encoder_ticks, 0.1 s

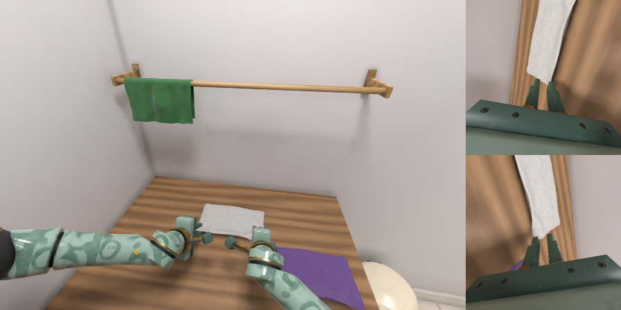R joints 32 7 -51 88 5 -77 -10, 568 -29 99, 78 3 -62, 62 -3 78, 16. L joints 72 41 -104 98 18 -55 22, 580 171 104, 77 -15 -62, -62 3 -78, 16. Torso joints 327. Base. Head 6 32. Camera 160 9 666, 85 9 -52, 10 -99 0
2417,2123,1463,3049,2104,1169,1937,16,2864,2511,868,3166,2253,1417,2293,16,327,0,0,2048,2114,2407

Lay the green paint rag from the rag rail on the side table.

2418,2124,1477,3083,2124,1136,1925,16,2881,2527,874,3196,2276,1401,2281,16,327,0,0,2048,2113,2407
